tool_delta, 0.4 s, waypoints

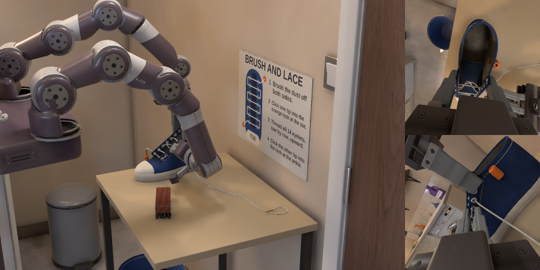R -89 682 1713, -45 14 88, 68 69 24, 10. L -76 651 1783, 0 100 0, 51 0 -86, 57. Base. Camera 782, 0 35 94, 100 1 0

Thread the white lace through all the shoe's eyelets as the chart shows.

R498500508504502526500 L500500500500500500490 B500500500
